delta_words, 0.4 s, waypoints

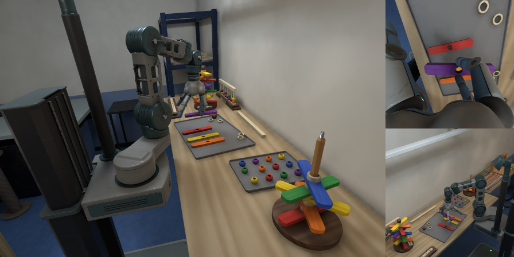R -10 362 1001, 0 100 0, 78 0 -63, 139, tips 0 -126 136, 32 0 163, 0 32 163, -126 0 136. Base. Camera 498, -3 42 91, 100 8 0

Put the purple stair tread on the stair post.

R right 52 up 60 near 126 cw 10 close 15t500501500i495500499m500495499 B500500500
